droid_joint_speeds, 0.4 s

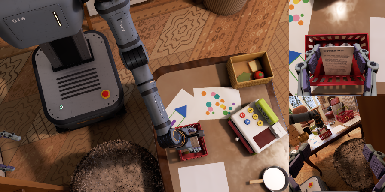R joints -22 39 84 139 -65 86, 404 -249 231, 50 86 -7, 78 -48 -40, 106. L joints 24 9 50 -28 -71 -90, 530 422 74, 6 56 -83, 99 -10 0, 69. Torso joints 540. Camera 694 146 1523, -27 9 -96, 30 95 0

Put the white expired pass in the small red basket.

[0.00, 0.00, 0.00, 0.00, 0.00, 0.00, 0.00, 0.00, 0.00, 0.00, 0.00, 0.00, 0.00, 0.25, 0.000]
